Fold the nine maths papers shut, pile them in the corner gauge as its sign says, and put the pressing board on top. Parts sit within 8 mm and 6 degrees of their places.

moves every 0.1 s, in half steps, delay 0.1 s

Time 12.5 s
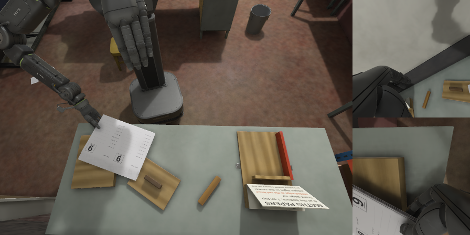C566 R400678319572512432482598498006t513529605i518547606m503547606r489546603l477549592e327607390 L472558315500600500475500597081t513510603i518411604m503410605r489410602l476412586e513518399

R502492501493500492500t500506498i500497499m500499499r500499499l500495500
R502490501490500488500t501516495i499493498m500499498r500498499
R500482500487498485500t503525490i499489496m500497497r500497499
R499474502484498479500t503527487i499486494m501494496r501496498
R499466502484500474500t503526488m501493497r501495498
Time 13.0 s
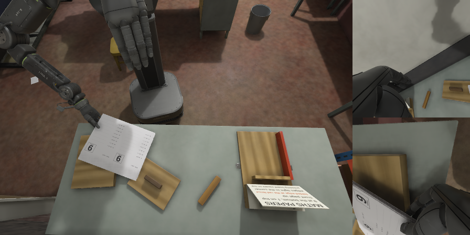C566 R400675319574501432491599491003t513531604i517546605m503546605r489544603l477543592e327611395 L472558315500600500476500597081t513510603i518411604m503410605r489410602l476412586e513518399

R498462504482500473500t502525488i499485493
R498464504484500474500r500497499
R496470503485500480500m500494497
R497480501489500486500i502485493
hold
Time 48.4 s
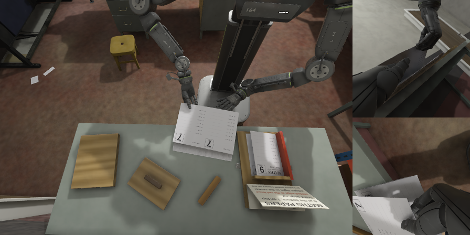C566 R507670342526503403498600502000t513534604i518544606m504543605r489540602l477540592e459603431 L549702352442563449548578541025t547413563i522379581m504372586r485378582l467399574e641644371

R504466506 L503544508
R503478504496500503500 L504538502
R504488502 L502524501
hold
hold
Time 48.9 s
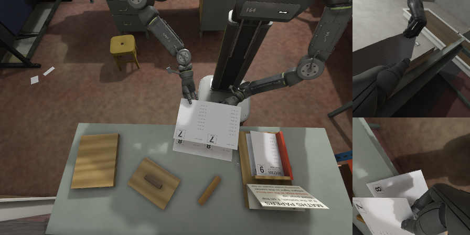C566 R507664343526500403495600499000t513534604i517544606m504543605r490540602l477540592e458601431 L550710353442563449548578541025t547413563i522379581m504372586r485378582l467399574e636646375

R502498501
hold
R497498501500502500500
R478496496499508502500
R453496492499516502500
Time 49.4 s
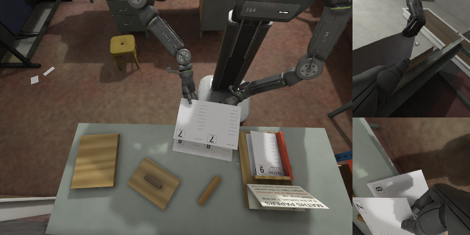C566 R506664342524500403495600499000t513534604i517544606m504543605r490540602l477540592e458600432 L550710353442563449548578541025t547413563i522379581m504372586r485378582l467398574e636646375

R424496487501526503500 Ll500501500
R403496484501534503500
R389496481501540503500
R384494479501542503500 Ll499497496
R382496478501542503500
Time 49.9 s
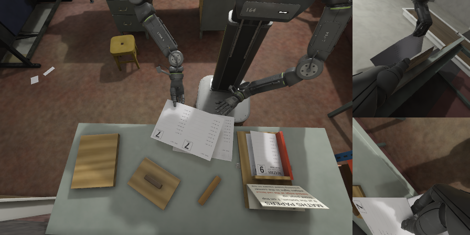C566 R484664338500501400493600501000t513534604i517544606m504543605r490540602l477540592e457596432 L550710353442563449548578541025t547413563i522379581m504372586r485378582l467400576e636646375

R384496479499542502500
R384498479499542502500
R384500479501544503500
R384500479501544503500
R386502478500544504500
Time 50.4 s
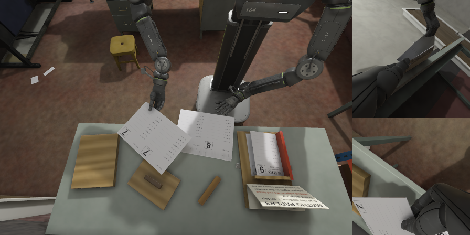C566 R457664333469501405492600503000t513534604i517544606m504543605r490540602l477540592e457597430 L550710353442563449548578541025t547413563i522379581m504372586r485378582l467399574e636646375

R386506478500544504500
R388512479501544503500
R386516478501544503500
R389524477501540503500
R403534479504530500500
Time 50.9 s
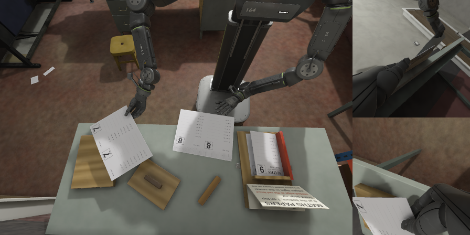C566 R430667329441500420491599506000t513534604i517544606m504543605r490540602l477540592e459605423 L550710353442563449548578541025t547413563i522379581m504372586r485378582l467399574e636646375

R426544484506518496500
R452546488510510494500
R475546492512504490500t500509497i500494498r500499499
R493532496511502483500t500503499i500498499m500499500r500499500
R498518499507502477500t500499500i500501500m500501500r500501500 Ll500501500
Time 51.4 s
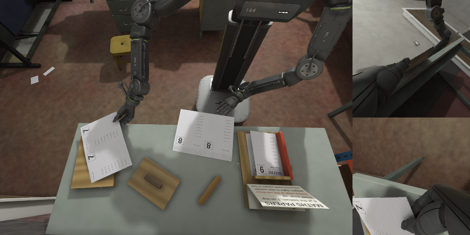C566 R419677326434509425498599513000t513534605i518544606m504543605r490540602l477540592e463610415 L550710353442563449548578541025t547413563i522379581m504372586r485378582l467398574e637646375

R502508501504502473500t500499500m500502500r500502500l500502500
R502504501504502473500t500499500i500502500m500503500r500502500l500503500
R502506501512502475500t500498500i500503500m500503500r500503500l500504500 Ll500497496
R502510501521502475500t500494500i499507500m500506500r500505500l500506500
R500512500526500475500t500493500i500508500m500507500r500512500l500513500
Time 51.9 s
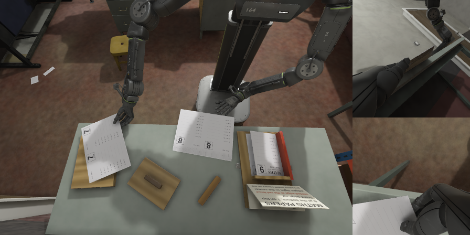C566 R418680326436527428517596520005t513530605i517548606m504547605r490544603l477544592e462607412 L550710353442563449548578541025t547413563i522379581m504372586r485378582l467400575e636646375

R503514499526500475500t500496499i500505499r500509500l500510500
R503510499525500476500l500507500
R504508500523500480500t499500500 Ll499498497
R512502503515500487500
R521500508
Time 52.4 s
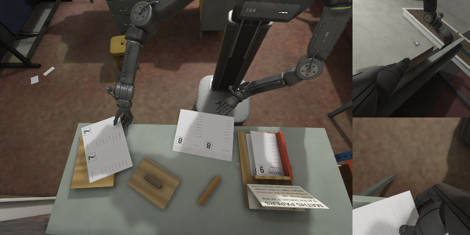C566 R419683326442549435532587537014t513526604i517553605m504553605r489553603l477555592e464607405 L550710353442563449548578541025t547413563i522379581m504372586r485378582l467399574e636646375

R535498515
R549496522
R561482525496500505500
R568468529489498508500
R590466530484492510500
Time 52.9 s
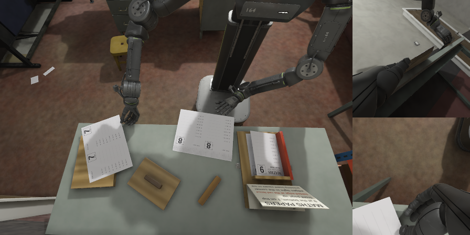C566 R429681330441547434531588536014t512526605i517553605m504553605r489553603l477555592e460604413 L550710353442563449548578541025t547413563i522379581m504372586r485378582l467399574e637646375

R609472531481482511500
R619480529483472507500
R614486527487462505500
R604488524489456504500
R594490521490452502500
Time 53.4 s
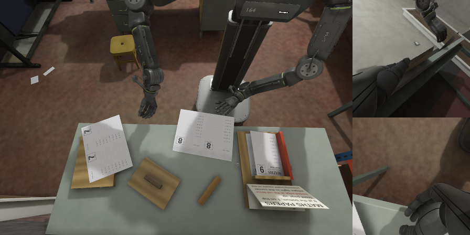C566 R453676336454536418519593530014t512526605i517553605m504553605r489553603l477555592e457599423 L550710353442563449548578541025t547413563i522379581m504372586r485378582l467398574e636646375

R587492518493452501500
R581494517494452499500 Ll500501500
R580494514494452499500
R579496516494452499500
R582496515494454499500 Ll499497496
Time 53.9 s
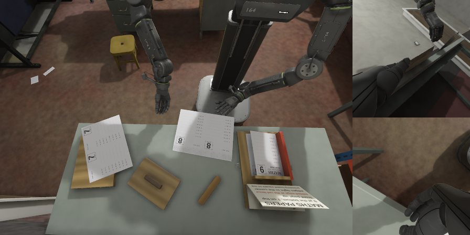C566 R472675339487531406508595530014t512526605i517553605m504553605r489553603l477555592e456596428 L550710353442563449548578541025t547413563i522379581m504372586r485378582l467401576e636646375

R583496516494454499500
R590496517491454500500
R597498521489454499500
R607498523486462497500
R609500527482472496500
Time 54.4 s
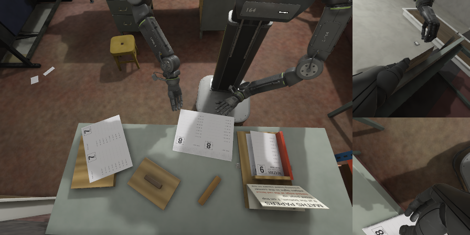C566 R493674342519524405499597525014t512526605i517553605m504553605r489553603l477555592e457597429 L550710353442563449548578541025t547413563i522379581m504372586r485378582l467399574e636646375

R594512535479484497500 Ll500498497
R571522541478494494500
R546524538482498496500
R529520532487500496500
R517512520492500498500
